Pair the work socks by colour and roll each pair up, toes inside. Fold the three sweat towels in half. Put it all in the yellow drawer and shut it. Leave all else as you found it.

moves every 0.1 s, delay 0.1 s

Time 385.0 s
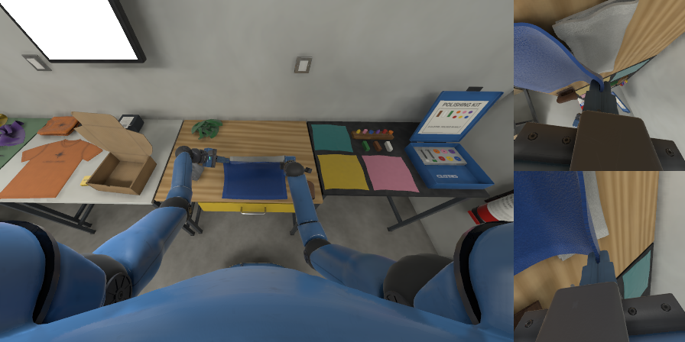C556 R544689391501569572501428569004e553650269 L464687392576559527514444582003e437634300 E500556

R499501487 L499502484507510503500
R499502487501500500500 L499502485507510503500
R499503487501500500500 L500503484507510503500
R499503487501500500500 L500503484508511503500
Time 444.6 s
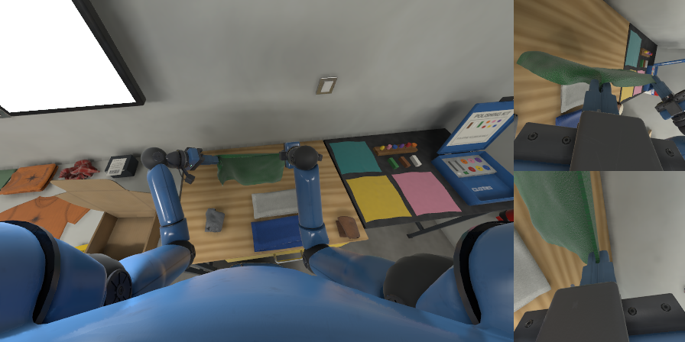C556 R534644371490572568490431572003e552650269 L461644362569559542565424500004e441649271 E500556

hold
hold
hold
hold
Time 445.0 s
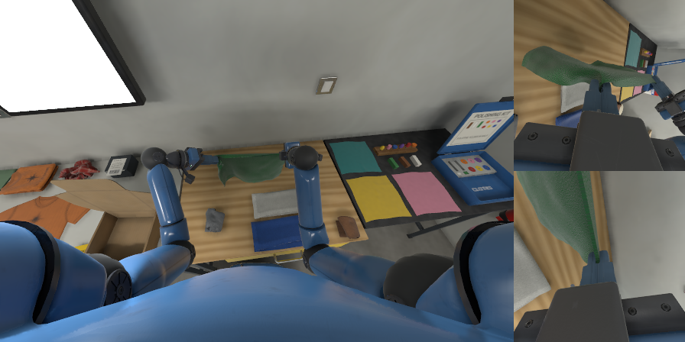C556 R534644371490572568490431572003e552650269 L461644362569559542565424500004e441649271 E500556

hold
hold
hold
hold
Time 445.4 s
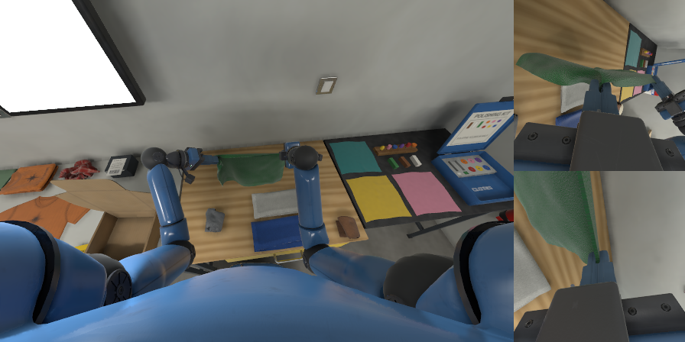C556 R534644371490572568490431572003e552650269 L461644362569559542565424500004e441649271 E500556

hold
hold
hold
hold
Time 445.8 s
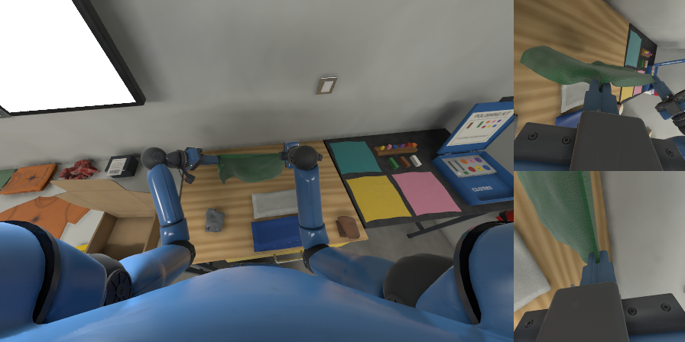C556 R534644371490572568490431572003e552650269 L461644362569559542565424500004e441649271 E500556

hold
hold
hold
hold
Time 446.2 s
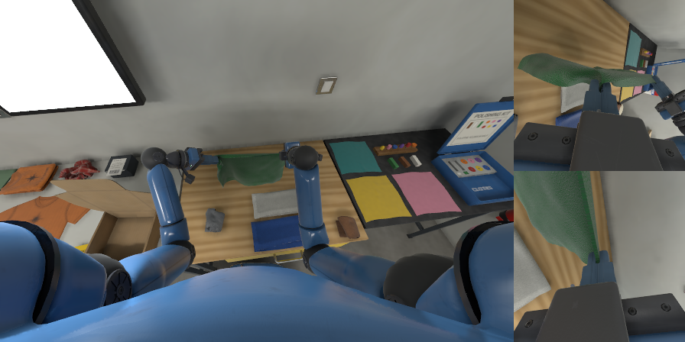C556 R534644371490572568490431572003e552650269 L461644362569559542565424500004e441649271 E500556

hold
hold
hold
hold
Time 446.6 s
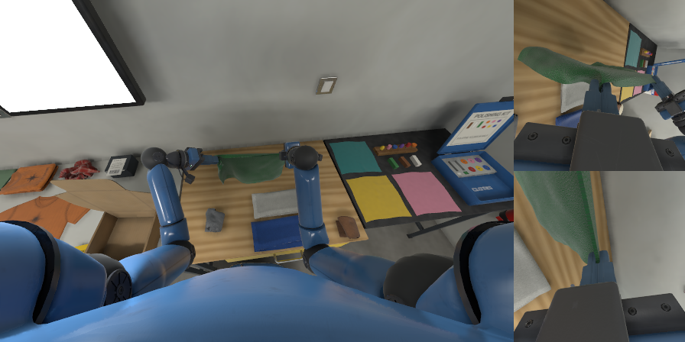C556 R534644371490572568490431572003e552650269 L461644362569559542565424500004e441649271 E500556

hold
hold
hold
hold
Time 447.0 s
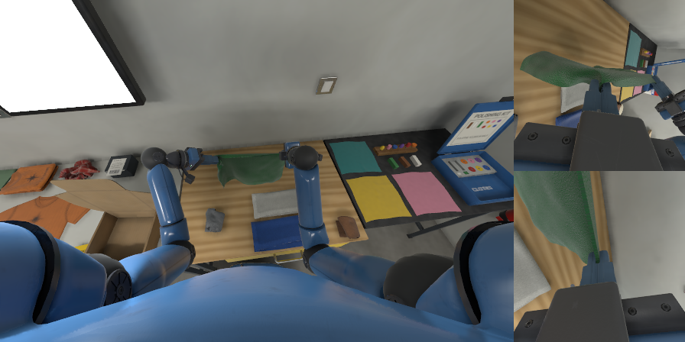C556 R534644371490572568490431572003e552650269 L461644362569559542565424500004e441649271 E500556

hold
hold
hold
hold
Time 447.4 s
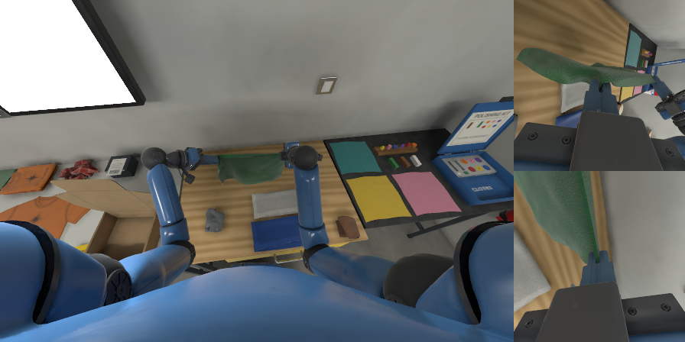C556 R534644371490572568490431572003e552650269 L461644362569559542565424500004e441649271 E500556

hold
hold
hold
hold
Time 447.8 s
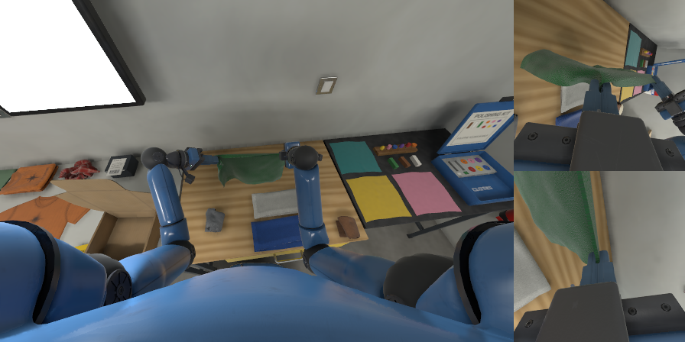C556 R534644371490572568490431572003e552650269 L461644362569559542565424500004e441649271 E500556

hold
hold
hold
hold
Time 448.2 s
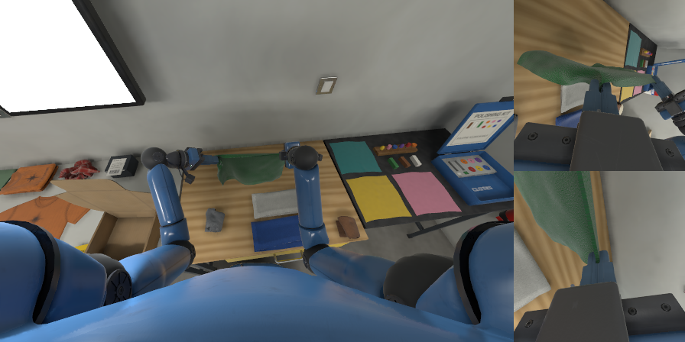C556 R534644371490572568490431572003e552650269 L461644362569559542565424500004e441649271 E500556

hold
hold
hold
hold
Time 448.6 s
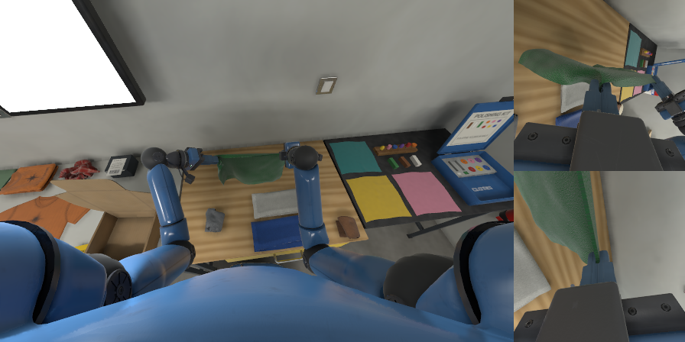C556 R534644371490572568490431572003e552650269 L461644362569559542565424500004e441649271 E500556

hold
hold
hold
hold
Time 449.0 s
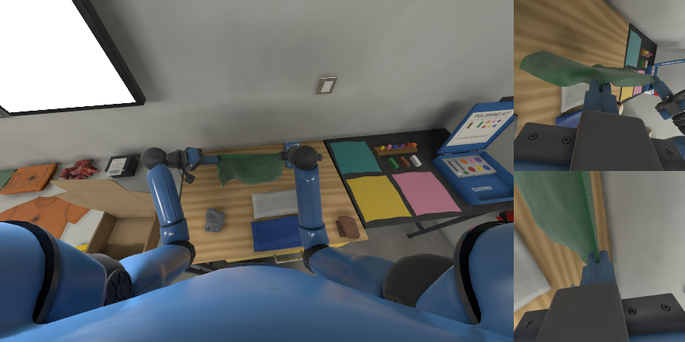C556 R534644371490572568490431572003e552650269 L461644362569559542565424500004e441649271 E500556

hold
hold
hold
hold
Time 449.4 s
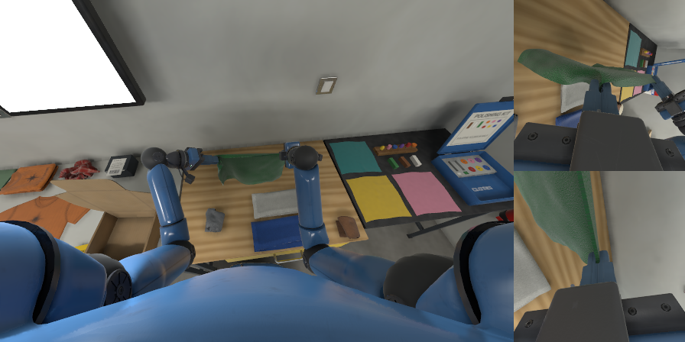C556 R534644371490572568490431572003e552650269 L461644362569559542565424500004e441649271 E500556

hold
hold
hold
hold
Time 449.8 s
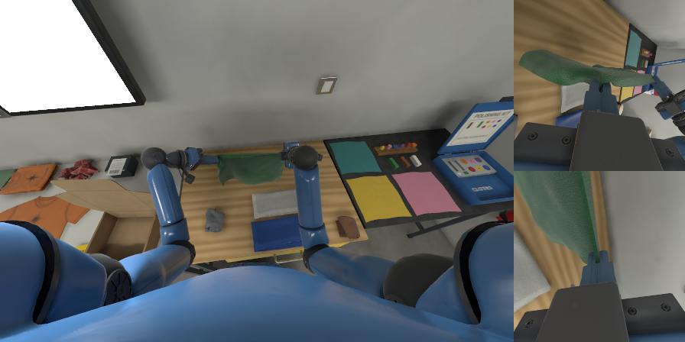C556 R534644371490572568490431572003e552650269 L461644362569559542565424500004e441649271 E500556

hold
hold
hold
hold
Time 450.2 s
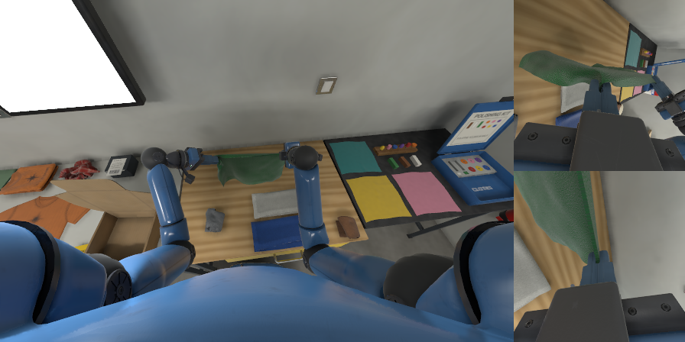C556 R534644371490572568490431572003e552650269 L461644362569559542565424500004e441649271 E500556

hold
hold
hold
R505503498 L497501498499499499500
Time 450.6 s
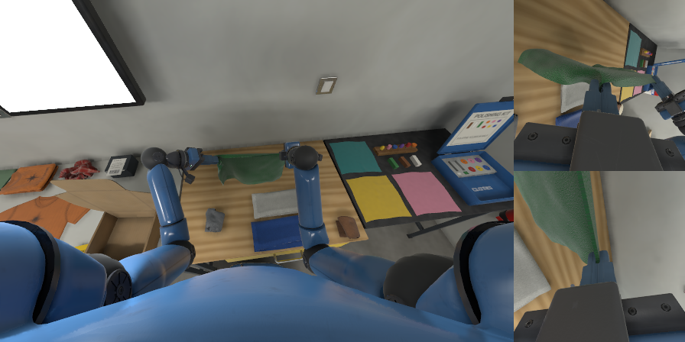C556 R534644371490572568490431572003e552650269 L461644362569559542565424500004e441649271 E500556

R505507495 L497503496498499497500
R504511492 L498505494497500496500
R504514490 L499506492497501495500
R505514490499501499500 L500508492496501494500
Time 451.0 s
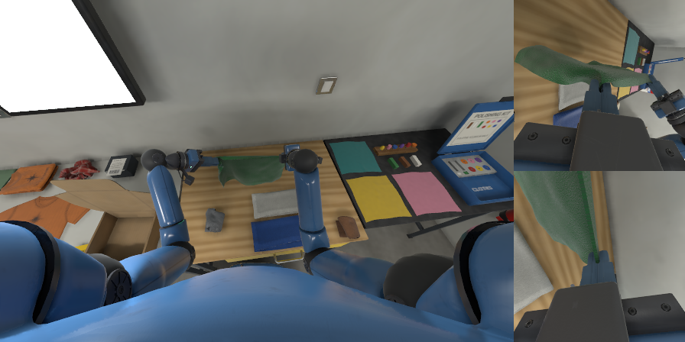C556 R534646369490572568491431572003e552651265 L461645360572557540562422501004e441650270 E500556

R504514492 L501508494496501493500
R504515495 L501509496496501494500
R504515497499501499500 L500510498496501494500
R504515499 L501511499497501496500
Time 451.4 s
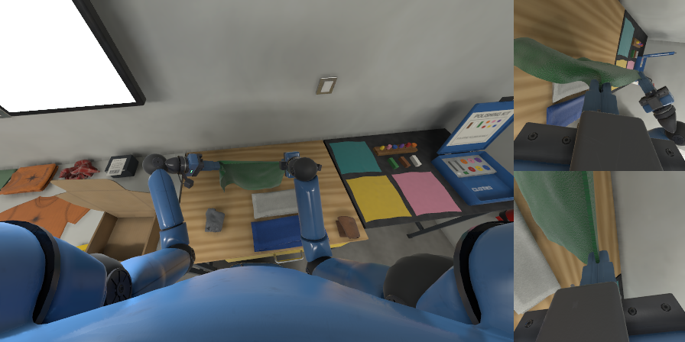C556 R534652365490573568491431572003e554652259 L463649357578552534554416505004e441650268 E500556

R505514501499501499500 L502513500498500498500
R507514501 L503513501
R509513502499501499500 L504512502499499500500
R511510503 L506510503498499500500
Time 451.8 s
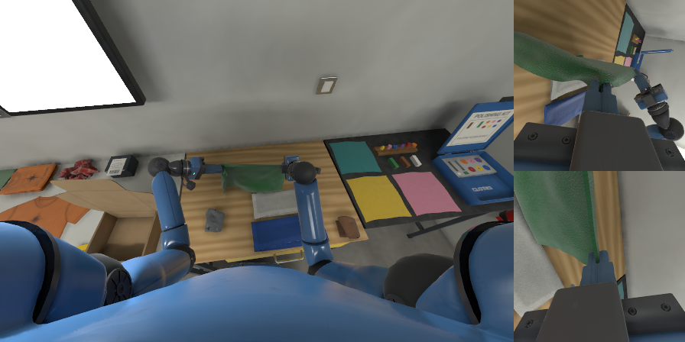C556 R536658365491574567491432573003e555653256 L464655357580550532551414507004e442651267 E500556

R513507504499500499500 L508508504
R516506506 L512505506499500500500
R519505508 L514504507499500500500
R519505509 L514504508498499500500
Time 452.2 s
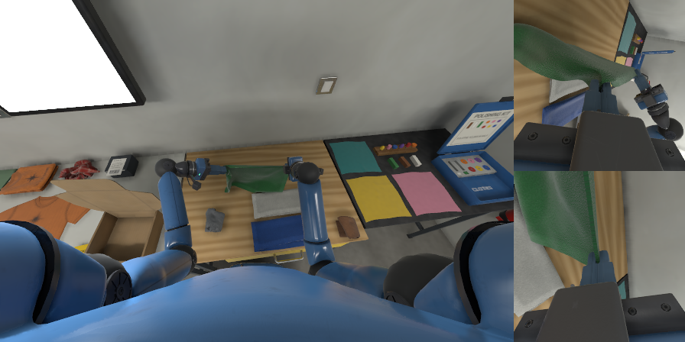C556 R541662367490574566490433574003e555653257 L470658359581551530551414509004e443650268 E500556

R517506509 L512504509
R513507512 L508505511499499501500
R509507515 L505507513498499501500
R506509518 L502509516498498501500
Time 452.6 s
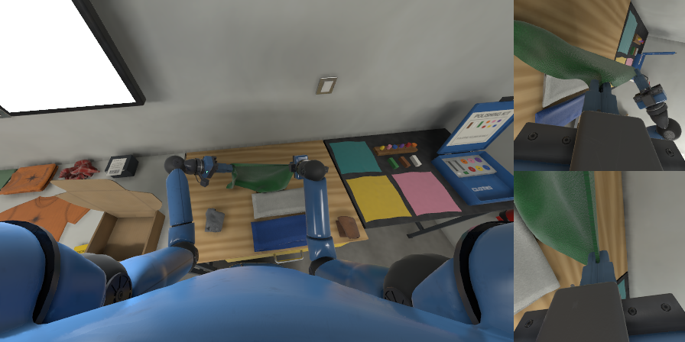C556 R546664371490574566490433574003e556652259 L475660363580552529551415512004e444650270 E500556

R504510521 L499510519
R502511522500501499500 L498511519499498501500
R501511521 L497511519498498501500
R500511520 L495511519498498501500
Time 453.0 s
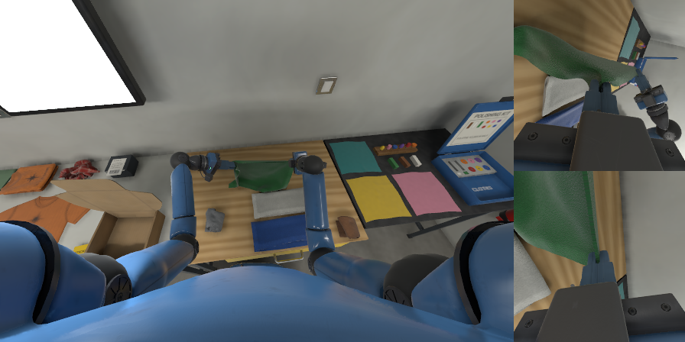C556 R547668379491575566490433574003e556651265 L476665370580553529551415515004e443648276 E500556

R499511520 L494512519499498501500
R498512520 L494512519499497501500
R498512519 L493512518498497502500
R498510515 L493511515
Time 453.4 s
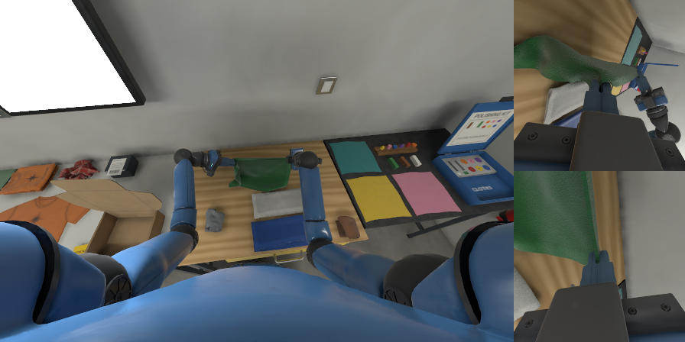C556 R546673388491575566490433574003e555649272 L475670378579555529551416518004e442645283 E500556

R499507511 L494507511
R500503506 L495503505500498501500
hold
L498500500
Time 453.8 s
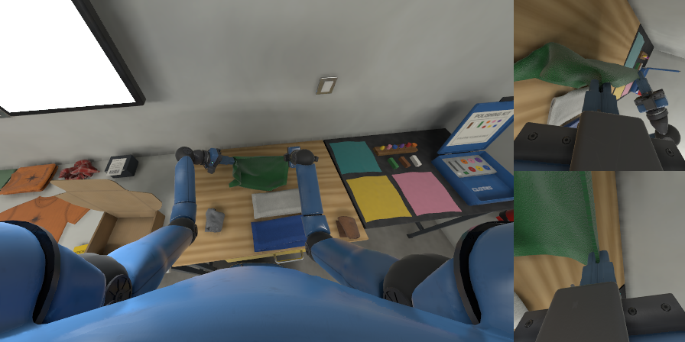C556 R544676393491575566490433574003e555648276 L473673383577556530552417520004e442643286 E500556

hold
R503501500
hold
hold
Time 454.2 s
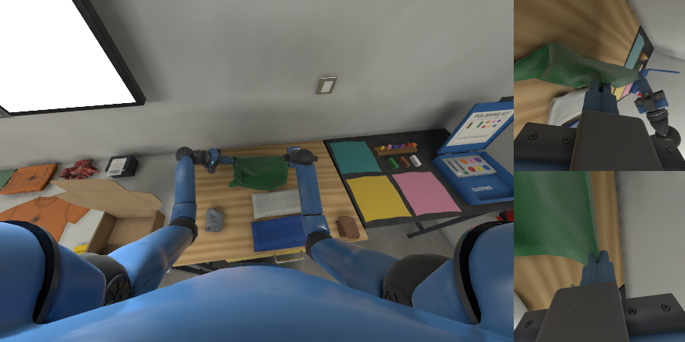C556 R544676393491574566490433574003e555648276 L473673383577556530552417520004e442643287 E500556

hold
hold
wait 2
R502499499 L498498499502501503500
R502496498 L498496499504503506500
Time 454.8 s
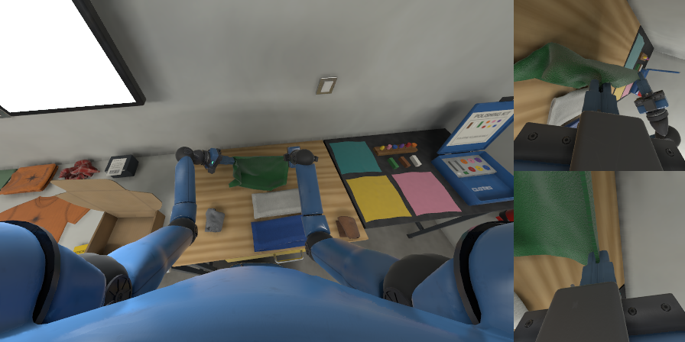C556 R544676393491574566490433574003e555648276 L473673383577556530552417520004e442643287 E500556

R502492497 L499493498506506509500
R501490496 L499491497507507512500
R500490495 L499490496508508513500
R500490496 L499490496508508513500
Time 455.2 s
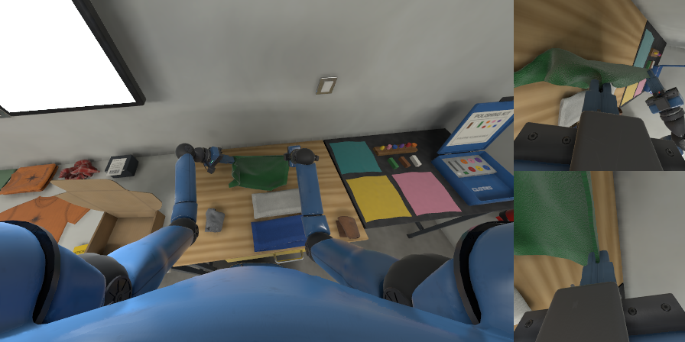C556 R544672392491574566490433574003e554648275 L473670382571564529565425507004e443643286 E500556

R500490496 L499491497509508514500
R499490496 L500491497509508513500
R499489495 L500491496508508513500
R499490495 L500491495508508513500
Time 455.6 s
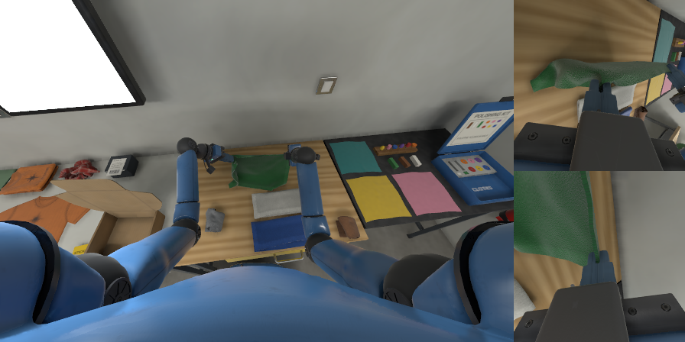C556 R544669390492574566490433574003e554648275 L473666380562572530577437492004e445644286 E500556

R499490495 L500491496508508513500
R499490495 L499491496507508513500
R499490495 L499491495507508513500
R499491495 L499492495507508513500
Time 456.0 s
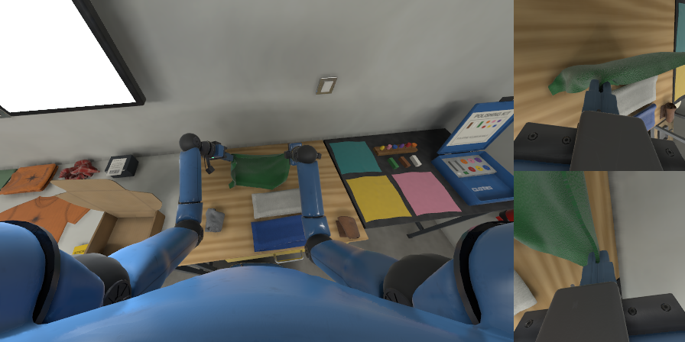C556 R543664388492574566490433574003e554648274 L473663379551580532586455475004e447644286 E500556

R499491495 L499492495506508513500
R500491494 L499492494506508514500
R500491494 L498492494506508514500
R500491494500500500500 L498491494505507514500
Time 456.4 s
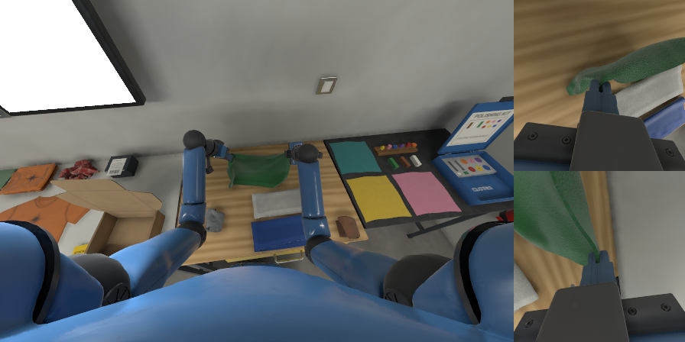C556 R543660386492574566490433574003e554649274 L472659376538586535589477461004e449645285 E500556

R500491495501500500500 L499491494506507514500
R500491494 L499491494506508514500
R500491494 L498491494506508514500
R500492494 L498492494506508514500
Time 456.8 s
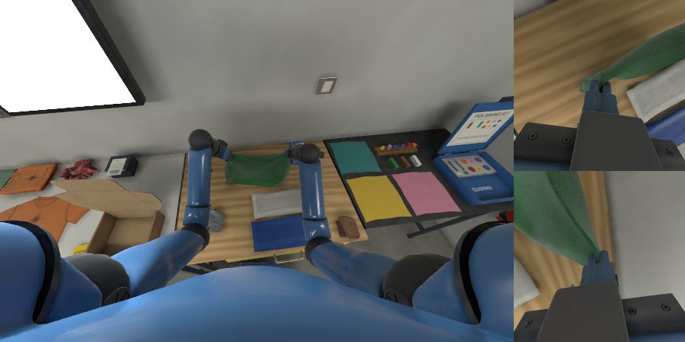C556 R543656383492574567490433573003e554649273 L471655374523589539586500450004e452645283 E500556

R500492494 L498493494505507514500
R500492494 L498492494505507514500
R500492495 L498492494506508514500
R500493495501500500500 L499493494506508514500
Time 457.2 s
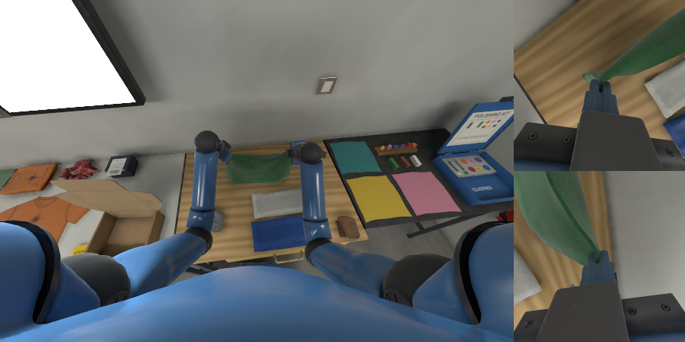C556 R543652380492574567490433573003e554649272 L470651371507589546576525440004e455646280 E500556

R500493494 L499493494505508513500
R501494494 L498493494504508513500
R501494494 L498494494503509514500
R500494494 L498495494503509514500
